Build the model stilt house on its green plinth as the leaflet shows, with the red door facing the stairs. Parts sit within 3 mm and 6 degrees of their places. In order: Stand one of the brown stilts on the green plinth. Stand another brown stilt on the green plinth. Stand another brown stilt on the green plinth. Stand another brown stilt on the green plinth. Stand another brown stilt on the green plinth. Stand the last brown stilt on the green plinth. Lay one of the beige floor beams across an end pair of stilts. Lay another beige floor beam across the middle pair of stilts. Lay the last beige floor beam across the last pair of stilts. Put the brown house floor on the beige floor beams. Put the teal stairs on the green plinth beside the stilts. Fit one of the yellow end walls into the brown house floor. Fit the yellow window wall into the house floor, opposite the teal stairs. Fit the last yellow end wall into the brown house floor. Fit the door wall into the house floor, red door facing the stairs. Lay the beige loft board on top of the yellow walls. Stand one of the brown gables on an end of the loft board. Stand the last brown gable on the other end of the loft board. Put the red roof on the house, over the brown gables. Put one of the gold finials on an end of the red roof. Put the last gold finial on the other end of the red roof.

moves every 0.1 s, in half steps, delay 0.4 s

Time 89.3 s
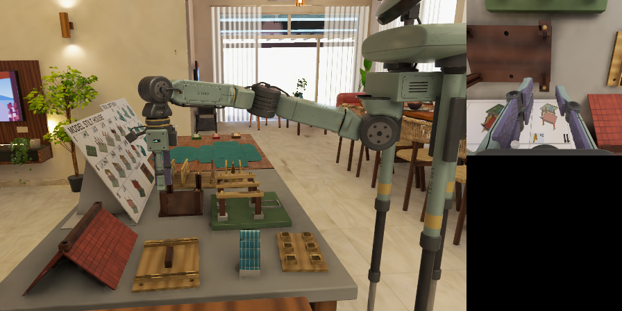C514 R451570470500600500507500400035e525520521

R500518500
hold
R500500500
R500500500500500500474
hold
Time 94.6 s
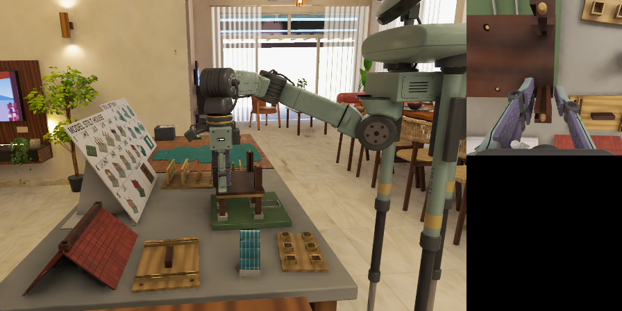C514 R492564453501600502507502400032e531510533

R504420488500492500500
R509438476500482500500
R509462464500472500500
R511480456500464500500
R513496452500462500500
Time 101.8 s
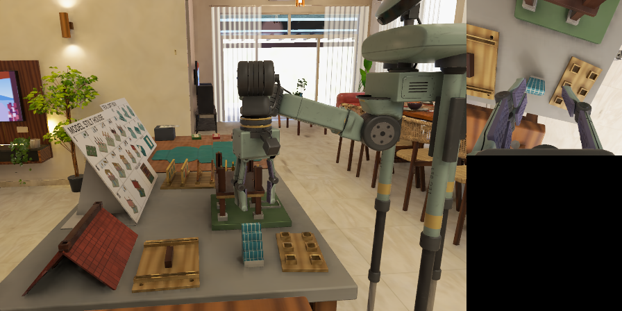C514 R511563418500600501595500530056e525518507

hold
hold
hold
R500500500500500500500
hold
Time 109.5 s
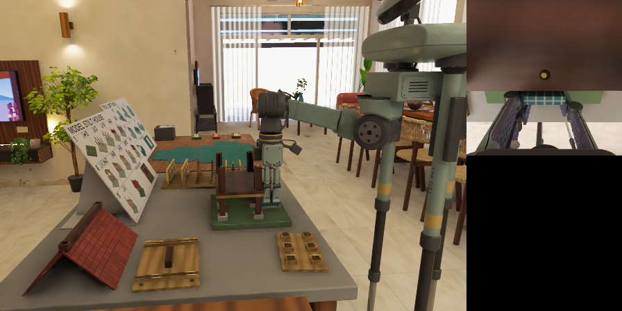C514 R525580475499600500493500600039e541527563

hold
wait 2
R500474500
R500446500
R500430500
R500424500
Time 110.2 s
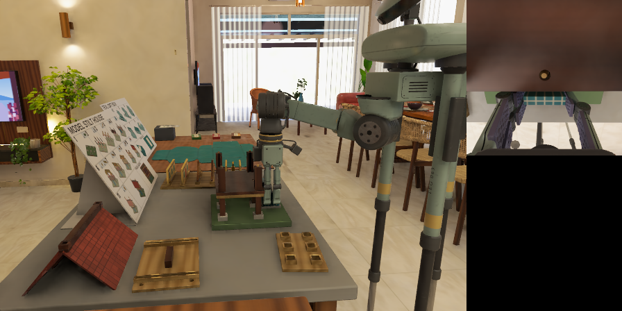C514 R525581475499600500493500600054e541528563

R499426503500502500500
R498434508500506500469
R494442525500516500500
R490450541500528500500
R485460553502536499500
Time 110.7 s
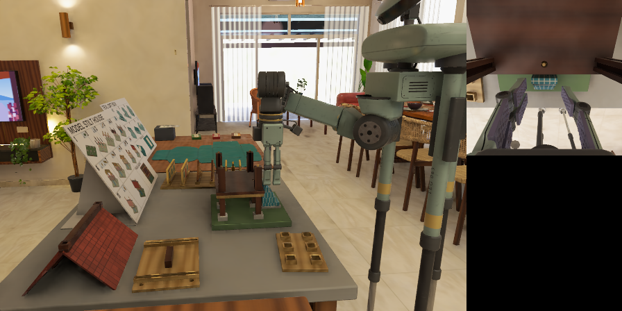C514 R525565475499600500493500600054e542521562

R483466554502538499500
R484472556500538500500
R485476558500538500500
R484484559500538500500
R483492557500538500500
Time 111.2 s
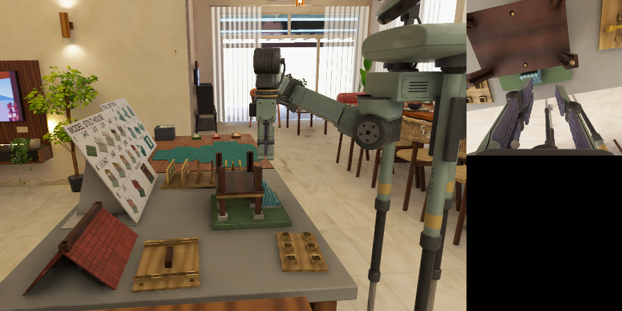C514 R522551484499600500515500599030e548514566

R483500557502538499500
R485504558502538499500e540494528
R484512559500540500500e541496526
R484518559500540500500
R484524556500538500500
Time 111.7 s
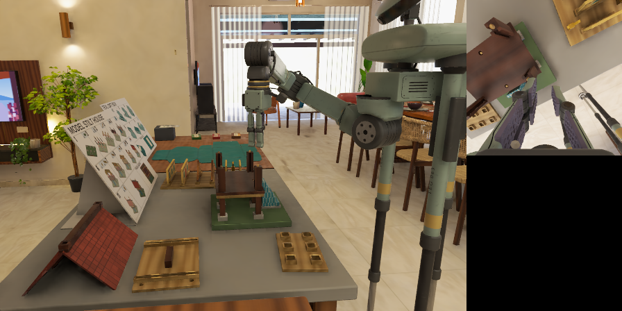C514 R518547499499600500548500587023e558512575

R484530556500538500500
R485534558500538500500
R484536559500538500500
R484536556500538500500
R483538557501540502500
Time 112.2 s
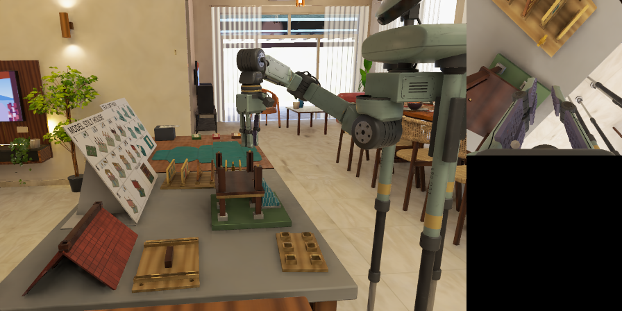C514 R514551514500600500576500565023e568512582

R484538556501538502500
R484536556500538500500
R485534558500538500500
R484530556500536500500
R487526545500530500500
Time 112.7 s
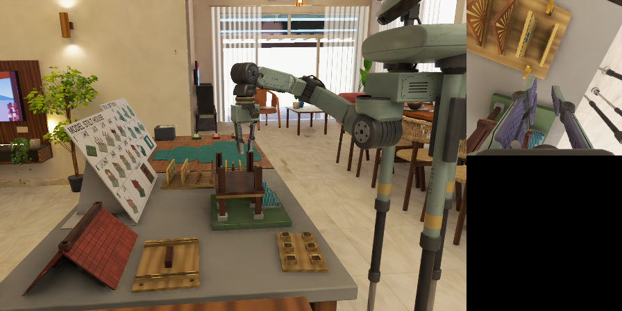C514 R510561530500600500594500534023e577516588

R491520531500522500500
R496510516501512502500
hold
R500500500
hold
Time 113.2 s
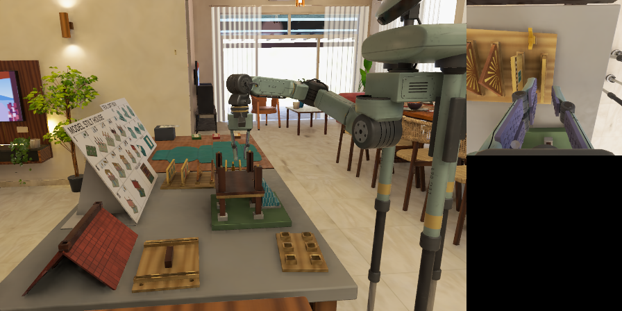C514 R507569543501600500600499503023e582519591

R500504500
R500518500
R499534498
R499538498
R500532500
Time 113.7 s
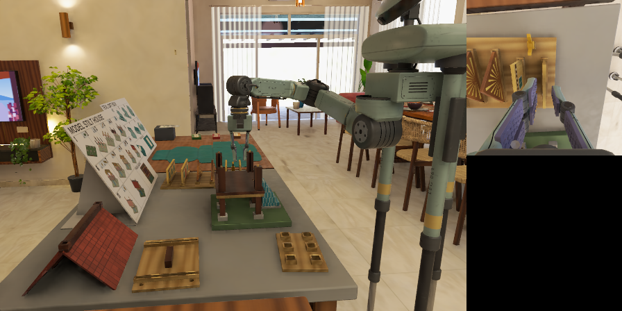C514 R506570545500600500600500499023e583520591

R500518500
hold
hold
R500498500500500500477
hold
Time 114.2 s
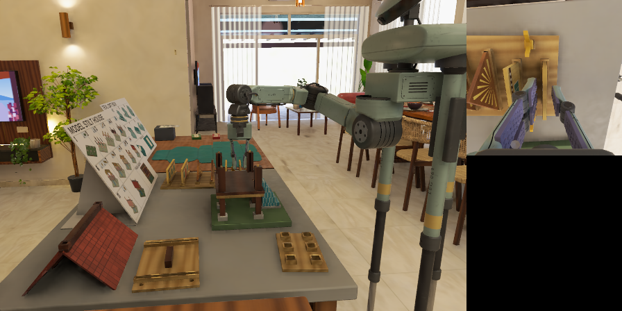C514 R506578545500600500600500500023e583523592

hold
hold
hold
hold
hold
hold
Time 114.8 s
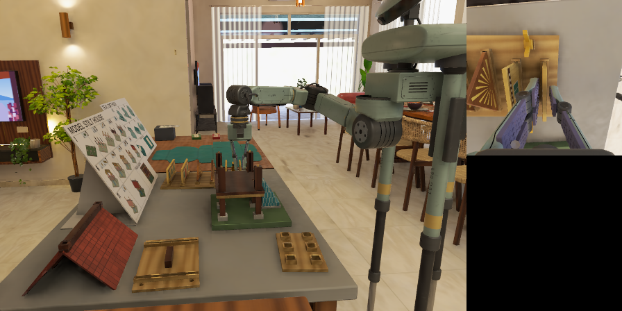C514 R506578544500600500600500500012e583523592

hold
hold
R500486500
R499472498
R500460488500506500500
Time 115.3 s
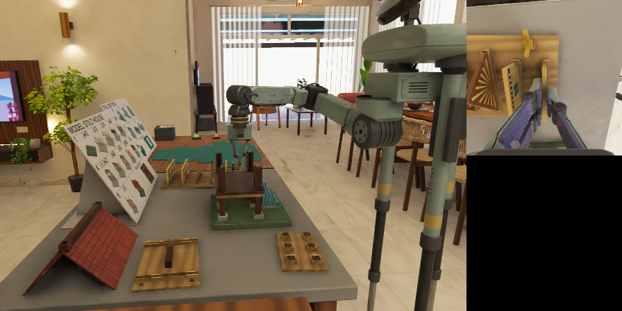C514 R506578544500600500600500500005e583523592

R501456474500512500500
R499452452500522500500
R498450434500532500500
R498446422500536500500
R498444419499536498500
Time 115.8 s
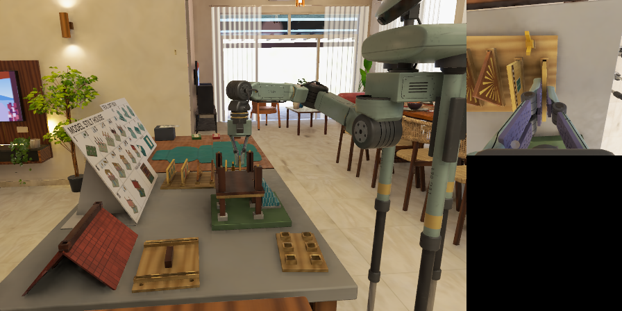C514 R506573544500600500600500498005e583521591

R498444419499538498500e459462462
R498446419500538500500e454476462
R498448419500538500500e455476459
R498448419500538500500e448484456
R498452419500538500500e453480453
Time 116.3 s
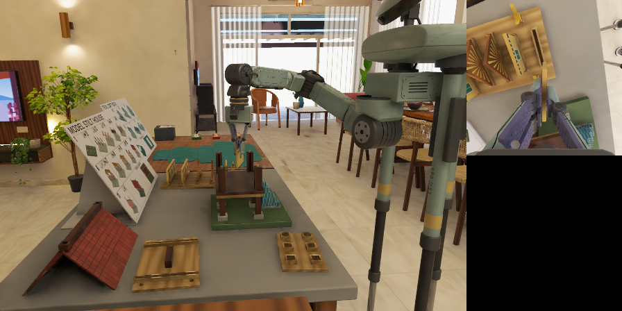C514 R506559526500600500596500471005e574509584

R499456421498538501500e455482452
R498460419498538501500e456484450
R497466420500538500500e458482446
R497474420500538500500e454490443
R499482421500538500500e456496445
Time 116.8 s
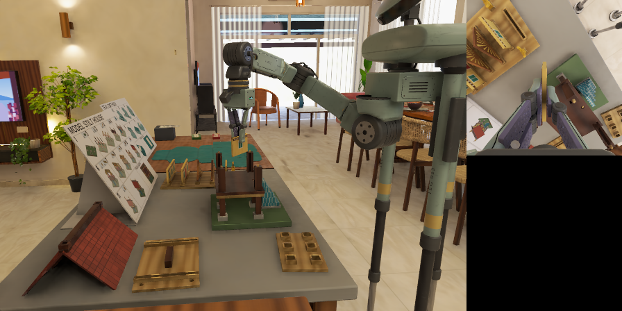C514 R505545505500600501580500440005e562503572

R498490419500540500500e452506443
R498496419500538500500e458502441
R498502419498538501500e464500440
R498504419498538501500e463508438
R498506419498538501500e466506439
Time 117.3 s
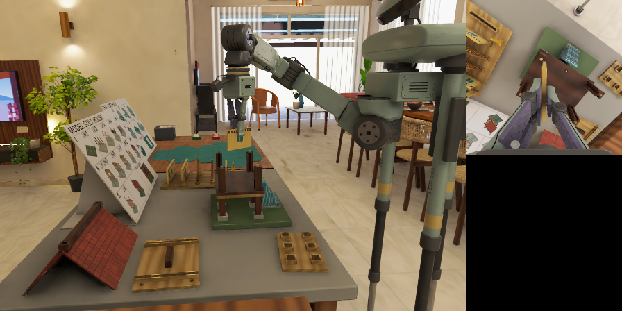C514 R505537484500600500554500416005e550499558

R499510428500534500500e478496443
R499510444500528500500
R499510463498518501500
R499506482498508501500
hold
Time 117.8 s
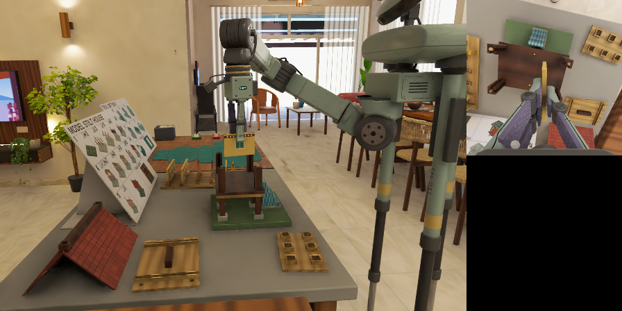C514 R504537462501600500522500402005e539500542

hold
hold
R500508500501500502500
R502518499
R503522501
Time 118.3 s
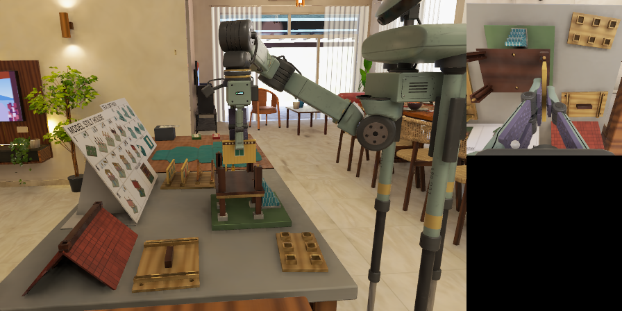C514 R504539453501600500507500400005e537499534

R501524502
R498532501
R500542500
R500550500
R500548500
R500538500
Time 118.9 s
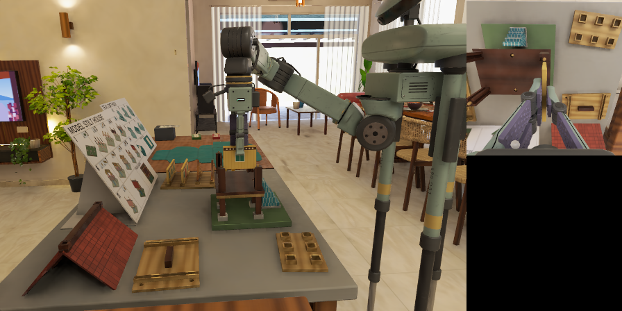C514 R504543454500600500507500400005e536501535

R500528500
R500514500
hold
hold
R500502500500500500514
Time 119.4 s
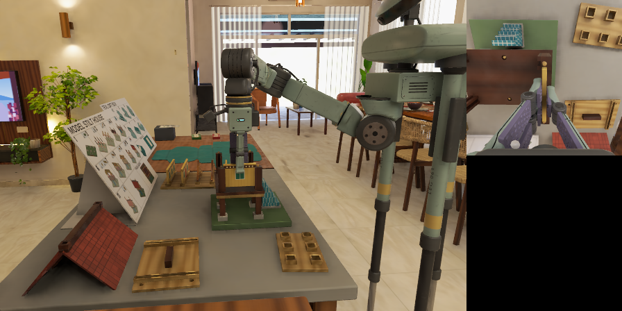C514 R504555453500600501507501400005e535505537

hold
hold
hold
hold
hold
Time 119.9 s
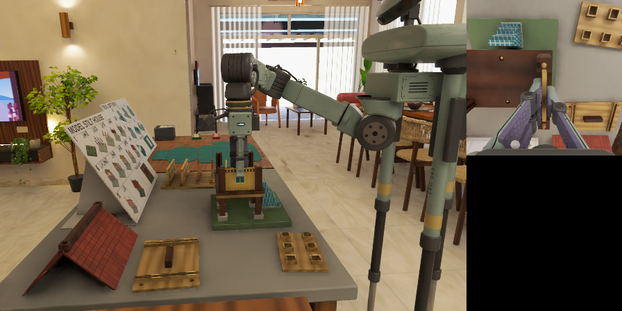C514 R504557453500600500507500400007e534506538

hold
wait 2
R500486500500500500503
R500472500
R500464500
R498464501
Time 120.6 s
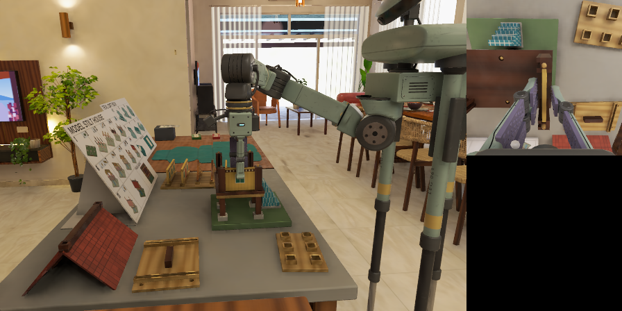C514 R504557453500600500507500400020e534506538

R493470511501496502500
R486476523500490500500
R470484544500478500500
R458490562500470500500
R448498577500464500500
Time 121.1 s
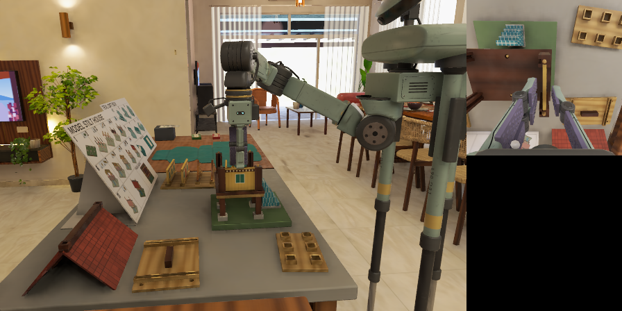C514 R503549454500600500508500400023e535503537

R446502581500462500500
R445506579500462500500
R444510582500460500500
R444514582500460500500
R444518582501460502500
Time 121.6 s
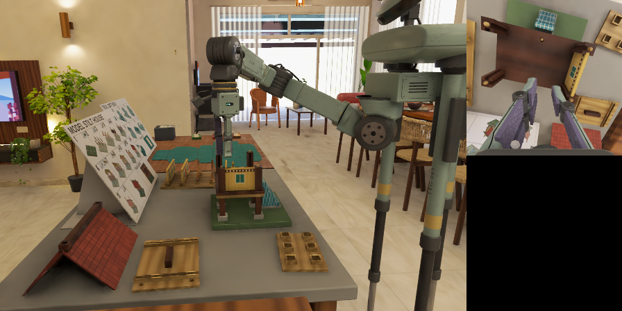C514 R494546469500600500531500405023e537506544

R444524582503460501500
R445526584503462501500
R444530582500460500500e505518520
R444530582500460500500e506506515
R444532582501460502500e505510513
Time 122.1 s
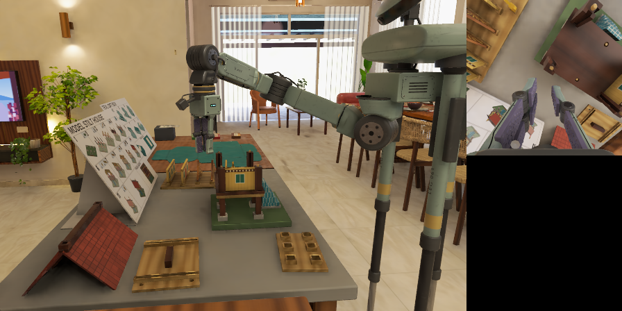C514 R479550491500600500563500422023e539513553

R444532582501460502500
R444534582501460502500
R446532581500460500500
R446530581501460502500
R445528579501460502500
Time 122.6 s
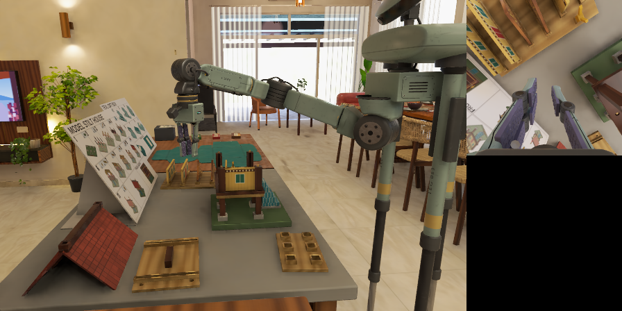C514 R465558513500600500586500449023e540517558

R447526576501464502500
R450526569501466502500
R464520552501474502500
R477516532503484501500
R488508512503492501500
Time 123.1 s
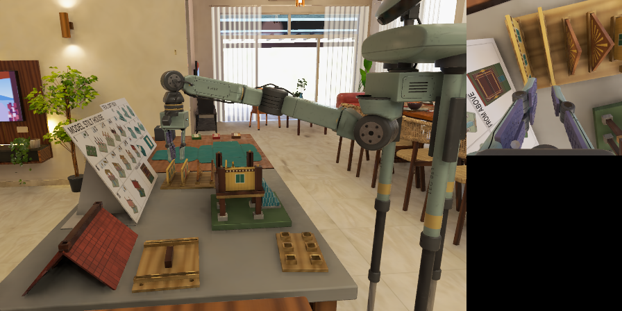C514 R451566535501600499599499483023e537523556

hold
hold
R500498500
R500502500
R499518498
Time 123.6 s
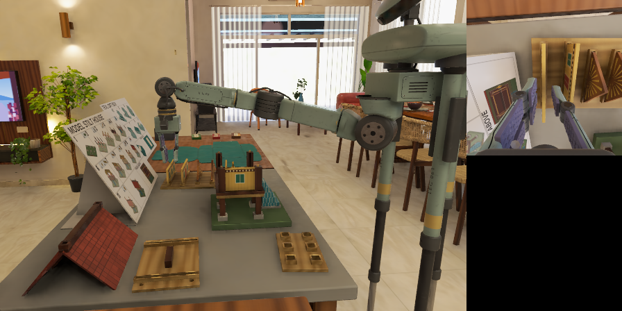C514 R444570545501600500600499500023e532526549

R499536498498500501500
R500540500
R500530500
R500516500
hold
hold
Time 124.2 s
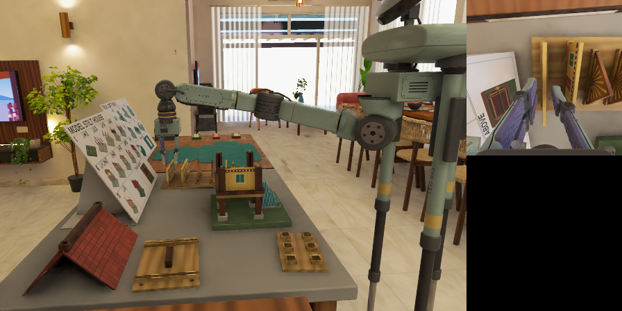C514 R444574544500600500600500500023e533528550

R500500500500500500477
hold
hold
hold
hold
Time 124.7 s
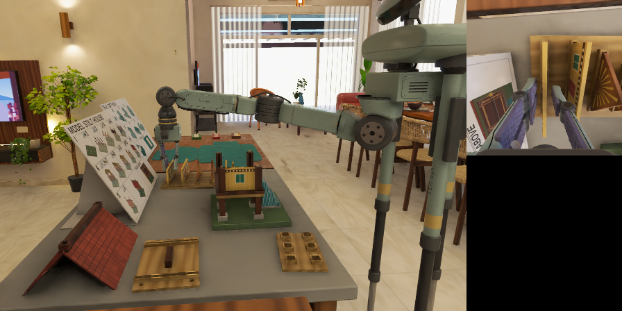C514 R444578545500600500600500500023e533530552

hold
hold
hold
hold
hold
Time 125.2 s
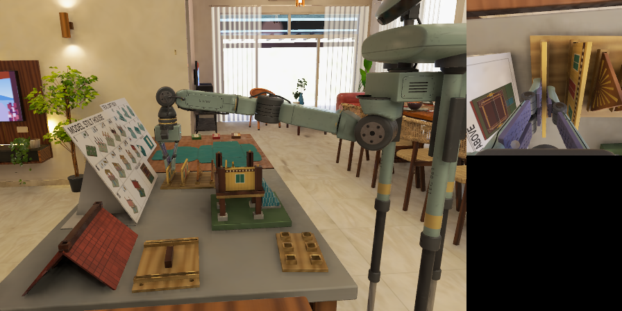C514 R444578545500600500600500500005e533530552

R500486500
R502472499
R507460491
R514456480
R526452461
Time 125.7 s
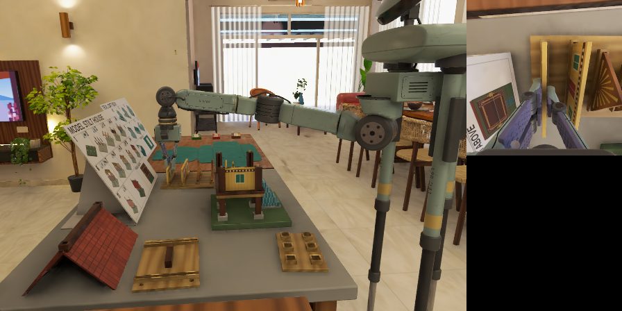C514 R444578545500600500600500500005e533530552

R538450442500498500500
R548448429
R553448422499498498500
R556448415499498498500
R556450418499498498500
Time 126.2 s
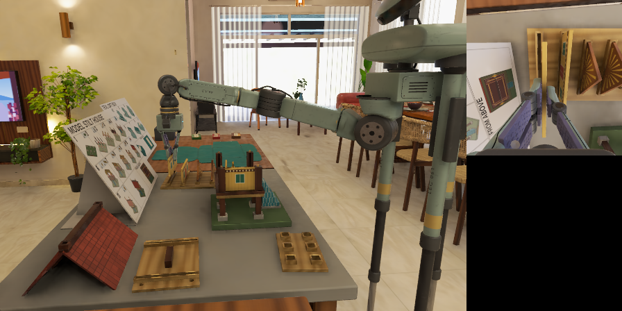C514 R448567538500600500600500500005e535525553

R557452417499496498500
R556456418
R555458416499498498500
R555458413
R555464416499498498500
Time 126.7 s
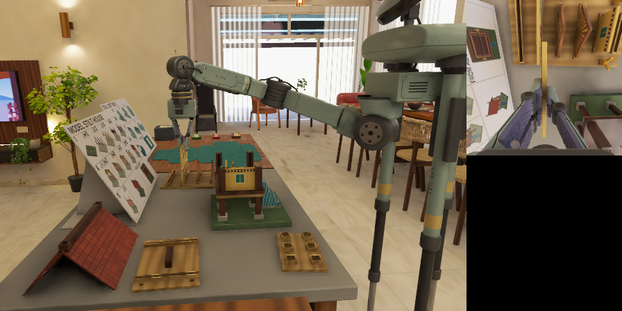C514 R462553517499600500600501502005e539517557

R555466416499496498500
R556472418
R556476418500498500500
R552484423
R544492434499498498500
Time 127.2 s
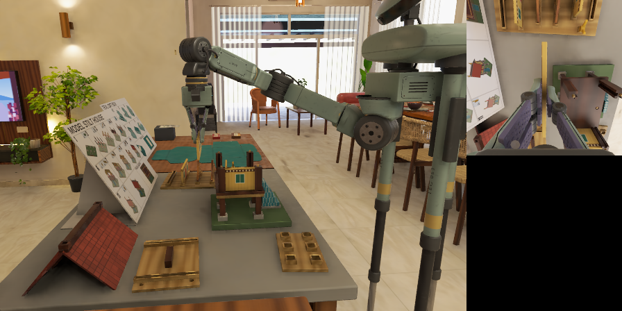C514 R476543495500600500600500504005e540510553

R531500454
R518506471
R508506486
hold
hold
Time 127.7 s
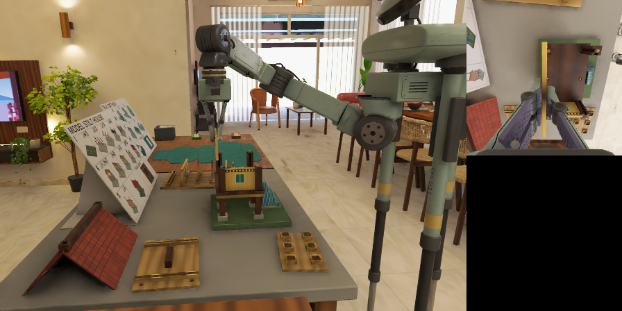C514 R489538475500600501600500507005e538506546

hold
R500508500
R500516500499498503500
R500522500
R500524500
R500532500
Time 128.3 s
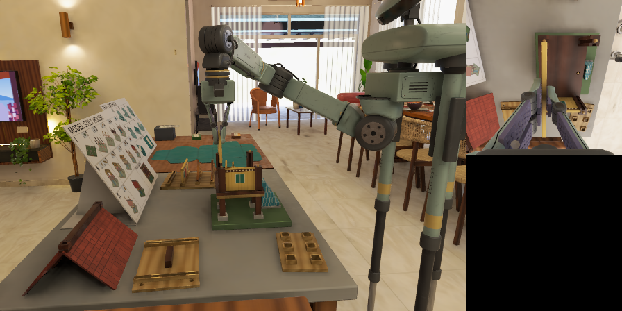C514 R491539472500600500600500507005e537506545

R500542500
R500548500
R500548500
R500538500
R500528500
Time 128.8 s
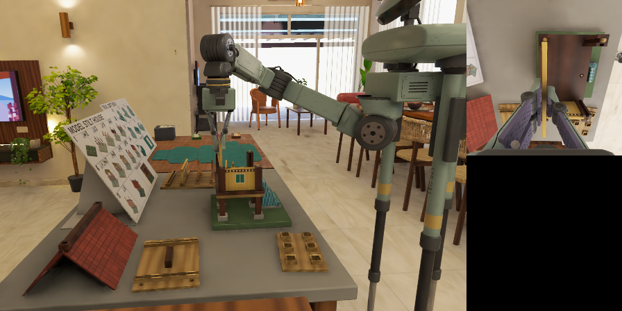C514 R491545472499600500600501507005e537509547

R501514502
hold
hold
hold
hold
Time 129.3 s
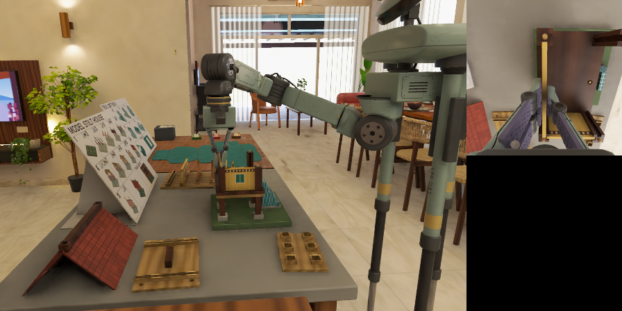C514 R491556472499600500600501508005e536514549

R500500500500500500514
hold
hold
hold
hold
hold
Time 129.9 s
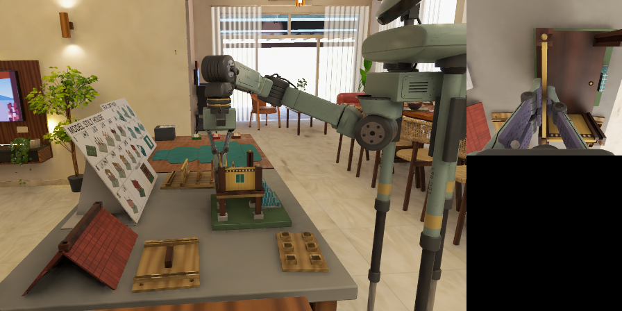C514 R491557473499600500600501507007e536514549

hold
hold
R500478500500500500503
R500456500
R499448503
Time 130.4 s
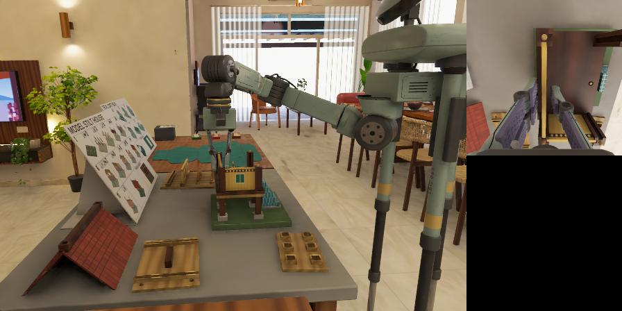C514 R491557473499600500600501507020e536514549

R501456509
R499470526
R501480548500502500500
R502492573
R504502589502502499500
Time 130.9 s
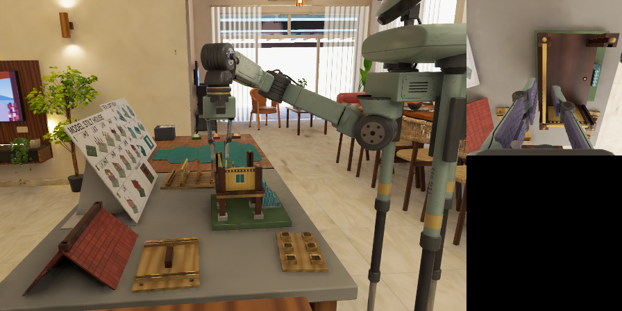C514 R491548473499600500600501507023e537511548

R503512598502504499500
R502520601
R503530603500504500500
R503538603e552518564
R503546603500504500500e558508558
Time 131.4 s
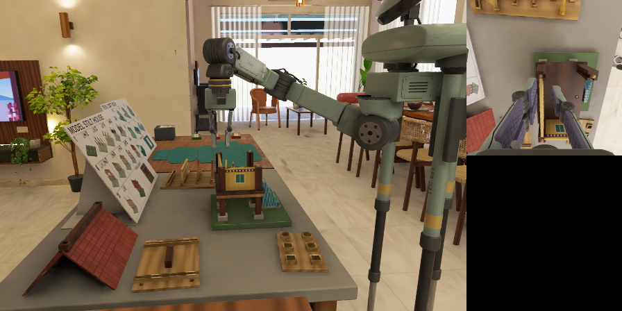C514 R492545490499600500600501506023e543510557

R503548603e558512554
R504550605501504497500
R503550603
R503546594500502500500
R502542581501502502500
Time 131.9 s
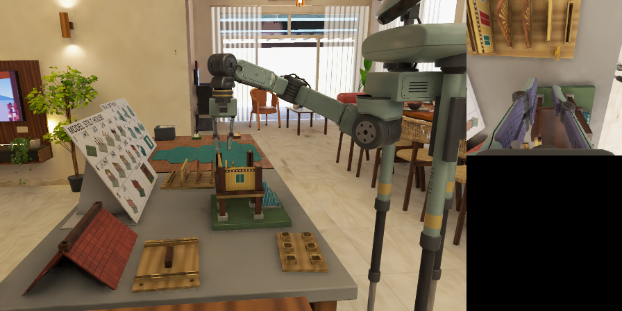C514 R493555517499600500600501503023e557515575

R502536557
R501530537502502499500
R500516516
hold
hold
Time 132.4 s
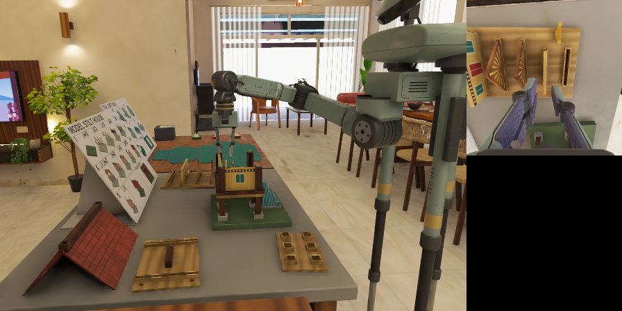C514 R494567541499600499600501500023e570522586

R502518499
R502536499
R500540500
R498532501
R500516500
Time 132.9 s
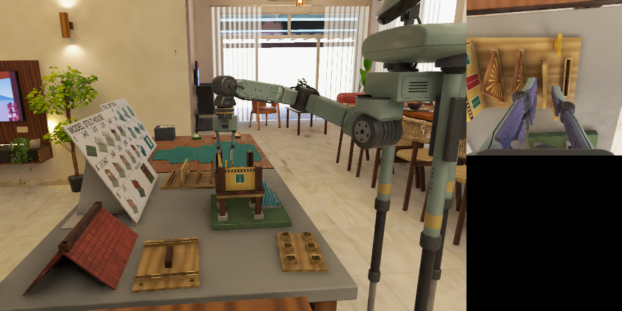C514 R494570545500600500600500500023e572525588

hold
hold
R500500500500502500477
hold
R500500500500500500500
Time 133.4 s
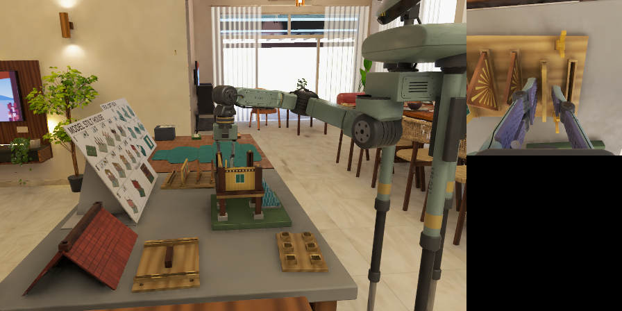C514 R494578545500600500600500500023e572528589

hold
hold
hold
hold
hold
hold
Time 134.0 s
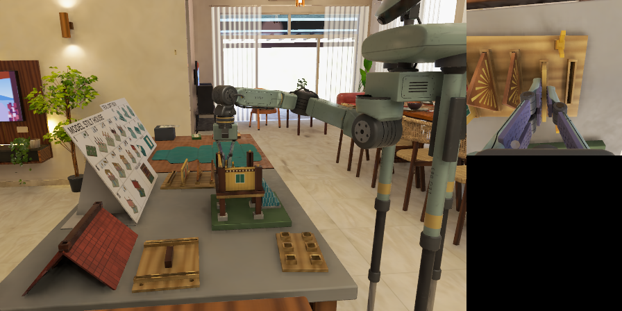C514 R494578545500600500600500499006e572528589

hold
R500486500
R501472497500502500500
R502462487500510500500
R503460475500518500500
